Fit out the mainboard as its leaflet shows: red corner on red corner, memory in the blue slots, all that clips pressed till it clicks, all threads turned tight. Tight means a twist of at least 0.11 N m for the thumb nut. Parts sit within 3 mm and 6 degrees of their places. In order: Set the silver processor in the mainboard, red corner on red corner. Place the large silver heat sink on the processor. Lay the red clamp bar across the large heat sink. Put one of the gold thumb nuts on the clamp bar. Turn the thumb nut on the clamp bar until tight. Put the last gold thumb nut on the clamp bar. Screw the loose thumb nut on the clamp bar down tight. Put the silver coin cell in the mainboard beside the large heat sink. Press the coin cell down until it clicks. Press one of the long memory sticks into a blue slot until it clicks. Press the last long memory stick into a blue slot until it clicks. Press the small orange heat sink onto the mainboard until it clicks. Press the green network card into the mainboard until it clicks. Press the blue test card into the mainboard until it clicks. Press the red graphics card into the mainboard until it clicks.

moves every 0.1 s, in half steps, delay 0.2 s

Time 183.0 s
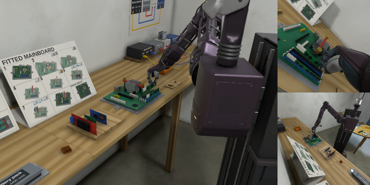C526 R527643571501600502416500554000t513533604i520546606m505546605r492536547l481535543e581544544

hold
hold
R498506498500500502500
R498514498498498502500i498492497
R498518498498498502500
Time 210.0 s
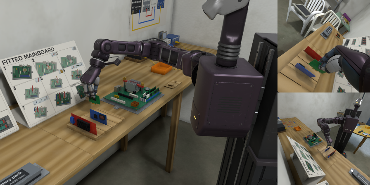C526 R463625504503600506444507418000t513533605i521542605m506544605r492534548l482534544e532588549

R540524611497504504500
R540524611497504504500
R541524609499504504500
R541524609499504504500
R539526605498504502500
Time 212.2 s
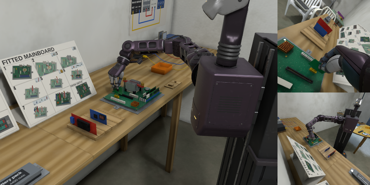C526 R481641555497600502439500420000t513534605i521543606m506544605r491535547l482535543e556586556

R502512500
R504512503
hold
hold
hold
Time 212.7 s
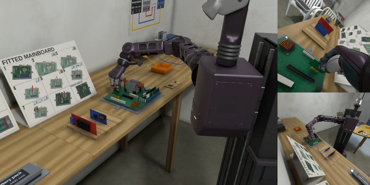C526 R481644555497600502440500420000t513534605i521543606m506544605r491535547l482535543e556587556

hold
R500506498t503521490i496489495m499490494r500501500
R500512498t505530483i494484492m498485490
R500518498t505531482i494483492m497485490
R500520500m497485491
R500520500
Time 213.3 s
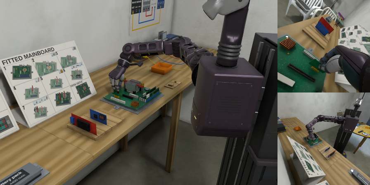C526 R482645555496600502440499420000t514534604i521542605m506543604r491536547l482535543e556587556

R500518500
R500510500t504530483m499486492
R500504500
R500496498
R500490498
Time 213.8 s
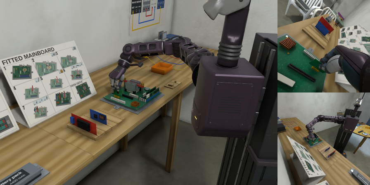C526 R482645555497600502440499420000t512535604i520542606m505543605r491536547l482535543e556587556

R500490498
hold
hold
Rt502516493i497491496m500492495
Rt500501500i500501500m500499500
Rt500498500i500502500m500502500
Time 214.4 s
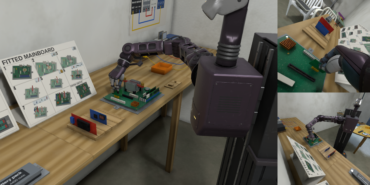C526 R482644555497600502440500420000t513534604i520542606m505543605r491536547l482535543e556587556

Rt500496500i500504501m499504500
Rt500493499i500510500m500507499r500500501l500500501
Rt500494500i499508500r500499504l500499503
Rt500497500i499505499r500499503l500499502
Ri500500499m500501500r500499505l501498504
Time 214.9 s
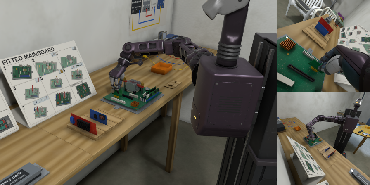C526 R482643555497600502440500420008t513528604i521549606m505549605r491536548l482535543e557587556

R501484496t500501500r500499504l500500503
R501458496i500499500r500499504
R493446472r500500502l500500501
R480458433502498498500r500500502l500500501
R469476403503498496500r500500501
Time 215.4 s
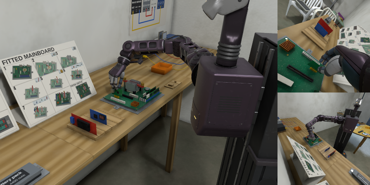C526 R481637554497600502440500420011t513527604i520551605m505551605r492534555l481534548e557585556

R466488390501498496500
R464492387501496496500
R466494390501496496500l501499501e453510491
R466496390503496496500e445508488
R466496390e438510482
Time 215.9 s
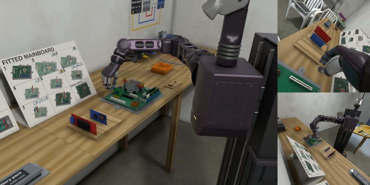C526 R473633527500600504442503418011t513527604i520551605m505551605r492534555l482533549e549588554

R466496390501498496500e437510480
R469498392501496496500e430512473
R474508410e442512475
R481526437500498498500
R492528468
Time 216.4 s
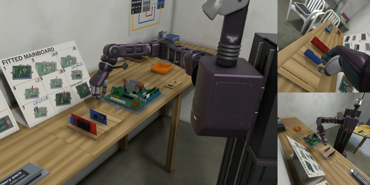C526 R465633503503600506445506417011t513527604i520551605m505551605r492534556l482533550e533590549

R499516486
hold
hold
hold
hold
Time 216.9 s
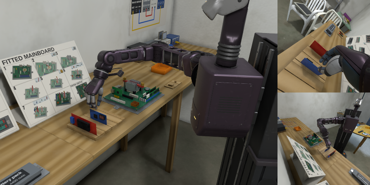C526 R463637497504600505445507417011t513527604i520551605m505551605r492534556l482533550e530592547

hold
R502500500
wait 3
R503518496t500497500i500503500m500503500
R503538496500500502500
R503544496
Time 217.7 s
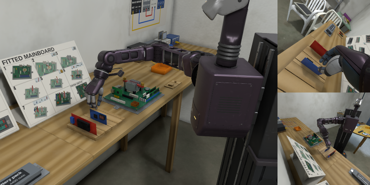C526 R464638497504600506445507417012t513527604i520551605m505552605r492534556l482533550e530592547

R502532498
R502516498
R500506498
R500500498
hold
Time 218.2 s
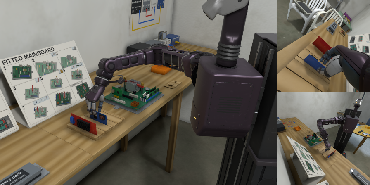C526 R464645497503600505445506417017t513525604i520554605m505554605r492534556l482533550e531595547

hold
Rt500504500i500494500m500496500
hold
Rt500504500i500494500m500495500
Rt500504500i500494499m500495500
Rt500504500i500494500m500495500
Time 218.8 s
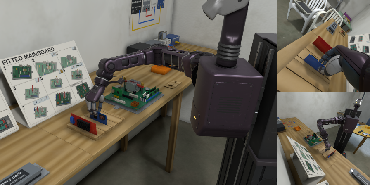C526 R464645497503600505445506417009t513528604i520548606m505550605r492534556l482533550e531595547

Rt500504500i500495500m500495500
Rt500504500m500495500
Rt500502500m500498500
Rt500504498i499496498m500499499r500500499
Rt501509497i498494498m500498498r500500498l500500498
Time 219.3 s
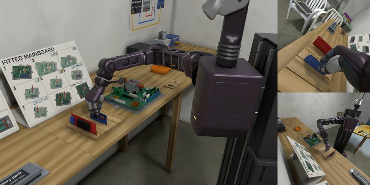C526 R464645497503600505445506417000t513532605i520543606m505544606r492534556l482533550e531595547

Rt501512495i498493497m500496497r500500497
Rl501500498
Ri498492497m499496498r500500498l501501498
Rt501511496r500500498
R500492498r500500498l500500498
R500482498r500500498l500500498
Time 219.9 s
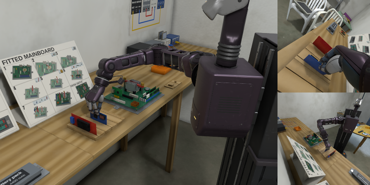C526 R464645497503600505445506417000t513533604i521542606m505543604r492534552l483534547e531595547

R500474498
R502468498m500497499r500500498l500500498
R502472498
hold
R501496496m500495497r500501499l500501499
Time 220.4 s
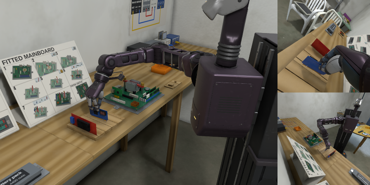C526 R464640497503600505445506417000t512533604i521541605m505544605r492533549l482533544e531593547

hold
hold
R515494537498502502500
R530490577498506502500t502511496m499496498r500501499l500501500
R541488605498510502500
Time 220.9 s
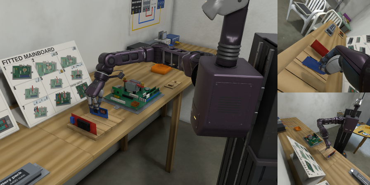C526 R464639499503600505445506417000t512533604i521541605m506544604r492534548l482534543e533593548

R542488612498510502500
R542488614495510503500
R542488612495510503500r499501499
R540490611498510502500
R538494603498508502500
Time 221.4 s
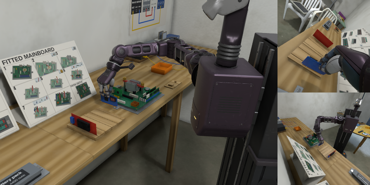C526 R476636530500600501437501423000t512533604i521541605m505544605r491536547l482535543e552587555

R528510579498506502500
R519526550500504500500
R510522524
R503510507500502500500
R500500498
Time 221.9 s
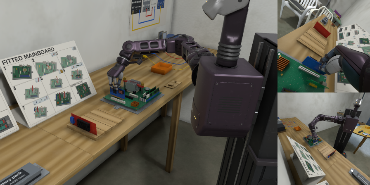C526 R481639545500600499434499425000t512533604i521541605m505544605r491536547l482535543e559585556

hold
hold
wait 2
R499498496
hold
hold
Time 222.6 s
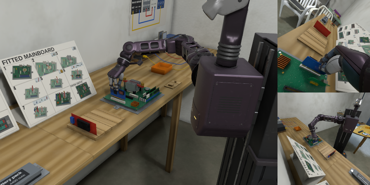C526 R481639545499600499433499425000t512533604i521541605m505544605r491536547l482535543e559585556

hold
R500504498500498498500
R498508500499498496500
R498510500
R500510500
R504510501t503512496
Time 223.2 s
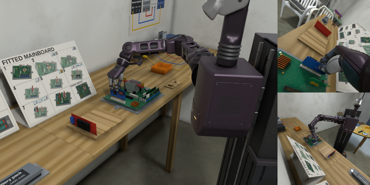C526 R481640545501600498434500425000t512533604i521541605m505544605r491536547l482535543e558586556

R506510503
R506508503
hold
hold
R500502498
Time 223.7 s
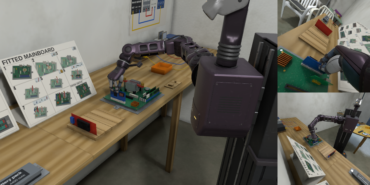C526 R482642546501600498434500425000t513533604i521541605m505544605r491536547l482535543e558586556

hold
R500504498t504519491i496489495m500492496r500500501
R500510498t505529485i494484492m499488493
R500516498t505530484m499487493
R502522498t505529484r500500499
R502524498502500498500
Rt505529484m499487492
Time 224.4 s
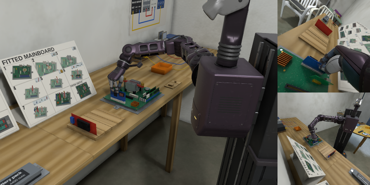C526 R481643546500600498434499425000t512534604i521541605m505543604r491536548l482535543e558586556

R500516500
R498510500
R500502500
R500494498
R500492498
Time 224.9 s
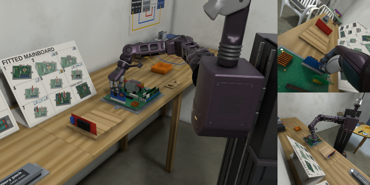C526 R482643546501600499434500425000t512534604i520541605m505543604r491536547l482535543e558586556

hold
hold
Rt503523489i496488494m499490494
Rt501508497i498496498m500496498
Rt500499500i501501500m500501500
Rt500497500i502502500m500503500
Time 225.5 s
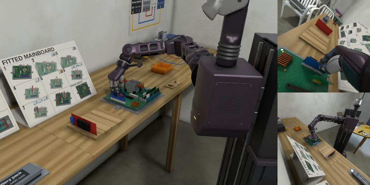C526 R482643546501600499434500425000t512533604i518542605m505544605r491536547l482535543e559586556

Rt500495500i501505501m500505500
Rt501494500i501511501m500507500r500500503l500499503
Rt501496500i500508499m500504500r500499503
Rt501499500i500504499r500498506l500499503
R500494498r500500503
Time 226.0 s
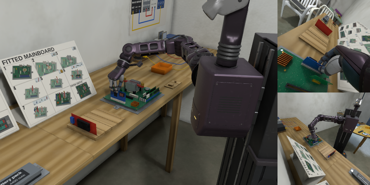C526 R482642546501600499434500425010t512527604i521550606m505550605r491535548l481535544e559586556

R499470496r500500503l501498503
R494448487500498500500r500500502
R482450454500496498500l501499502
R465468416502496498500r500500502l500500501
R455486394504494499500l500500501
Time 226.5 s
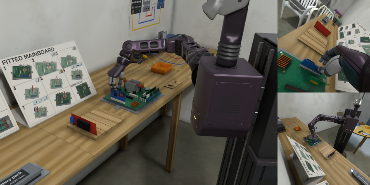C526 R481635545501600499434500425011t513527604i520552605m505551605r491534554l482532549e558585556

R454492390502494498500r500500501e443512491
R456496390502494498500
R454496390502494498500
R456498390504494499500
R454496390502494498500
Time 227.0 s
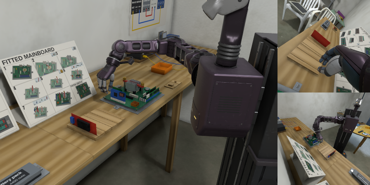C526 R470632519503600502438504421011t513527604i520552605m505551605r491534555l482532550e543589553

R456496390502494500500
R455496392502494500500e419504456
R457498394504494499500
R460502401504494499500
R471518425
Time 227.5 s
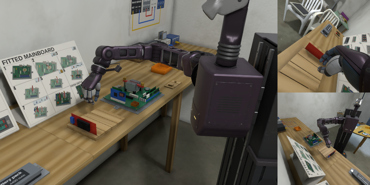C526 R458632491504600505443507418011t513527604i520552605m505551605r491534555l482532550e522591542

R483528452
R494522478
R500510492
hold
R502498498500498500500
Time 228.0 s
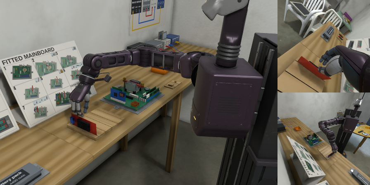C526 R452636477505600507444508417011t513527604i520552605m505551605r491534555l482532550e514594535

hold
hold
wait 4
R504500499
hold
hold
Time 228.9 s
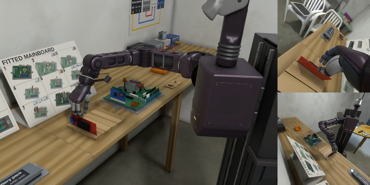C526 R452636477505600507445508417011t513527604i520552605m505551605r491534555l482532550e514594535

R500498498
hold
Rt500493500i499506500m500507500
hold
hold
Ri500502500
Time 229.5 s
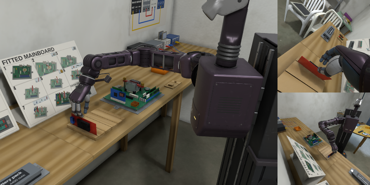C526 R453636478505600507445508417020t513523604i520556605m505556605r491534555l482532550e514594535

R502512498
R502536498
R502550498
R503548496502500502500
R501532496
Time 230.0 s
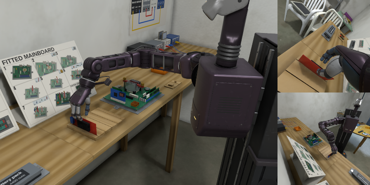C526 R453642478505600506445508417025t513520604i520558605m505558605r491534555l482532550e514597535

R503514496
R502502498500500500500
hold
hold
Rt500504500i500495500m500496500
hold
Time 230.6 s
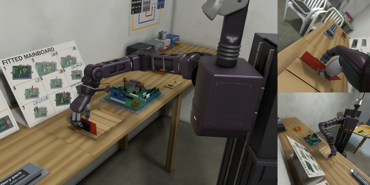C526 R453646477504600507445508417025t513520604i520558605m505558605r491534555l482532550e514599535

Ri500495500
Rt500503500i500495500m500496500
Rt500503500i500495500
Ri500495500m500496501
Rt500503501i500495500m500496501
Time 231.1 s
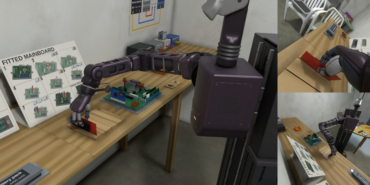C526 R453646477504600507445508417013t513525604i520550605m505552605r491534555l482532550e514599535

Rt500503500i500495500m500495500
Rt500499500i500500499m500494500
Ri500500499m500494499
Rt500505499i499497499m500499499
Rt501512497i499494499m500499498r500500499l501501499
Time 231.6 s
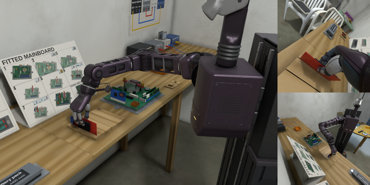C526 R453646477504600507445508417009t513525605i520547605m505546606r491534555l482532550e514599535

Rt501513497i499494499r500500497l501500498
Rt501510497m500497498l501500498
Rm499496498l501500498
Ri498493497r500500498l501500498
R500494498r500500498l500500498
R500484498
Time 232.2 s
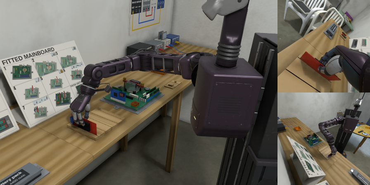C526 R453646477504600507445508417007t513527604i520546606m505547605r492534552l483533547e514599535

R500472498i499494498m500497499r500500498l500500498
R502466498
R502470498
R502484498t501509498m500496498r500501498l500501499
hold
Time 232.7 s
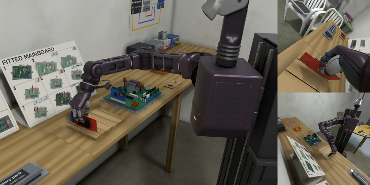C526 R453641477504600507445508417007t512527604i520546606m505547606r492534550l482533545e514596535

hold
hold
R522488537
R542476577500502502500
R556470602497504504500
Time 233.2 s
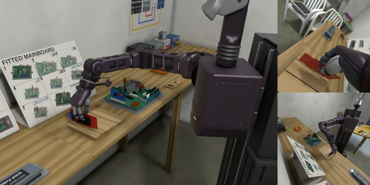C526 R454640480504600507445508417007t512527605i520546606m505547605r492535548l482534544e516596537

R560470605e592474560
R558472604498502502500e594470552
R557470606500502502500
R557470606500502502500
R557470608498502502500
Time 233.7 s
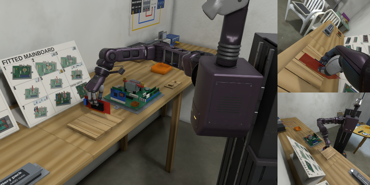C526 R466633504502600505443505418007t512527605i520546606m505547605r492535548l482534544e539590551

R557470606498502502500
R557470606500504502500
R557470606500502502500t503509497i499493497r500501499l500501500
R555472606500502502500
R554484602498502502500
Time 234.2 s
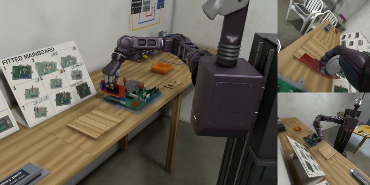C526 R481626532499600504441503420007t512527605i520546606m505547605r492535548l482534544e560583556

R550500593498504502500
R538532570
R521562541
R509578518
R501574504502500500500
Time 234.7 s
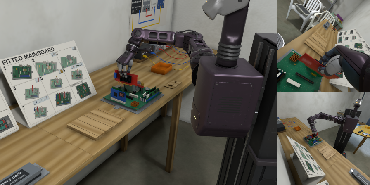C526 R493627554498600501439500421007t513527604i521545605m505547605r492536547l482535544e569580556

R500544498
R501516496
hold
hold
hold
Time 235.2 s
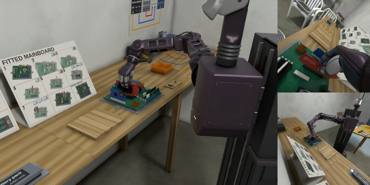C526 R493640556497600502439500421007t513527605i521545605m505547605r492536547l482535544e568581556

hold
hold
R498498498
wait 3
R499502496502502502500
R499504496505504507500
R500504498
hold
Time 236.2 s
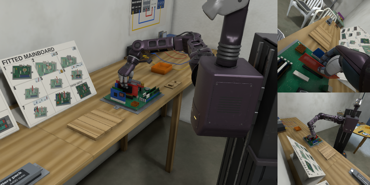C526 R493640556495600504438500422007t513527605i521545605m505547605r492536547l482535544e569581556

R500504498
R500508498
R499512496
R499512496
hold
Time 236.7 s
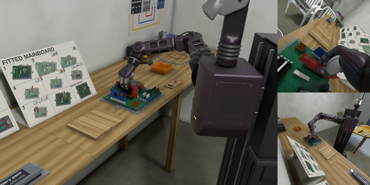C526 R493643556494600504438500422007t513527604i521545605m505547605r492536547l482535544e569581556

hold
hold
Rt503510498i497494498m500498499
hold
R498504498t504517494i497490496m500494497r500500501
R498510498t505527488i497484493m499488494
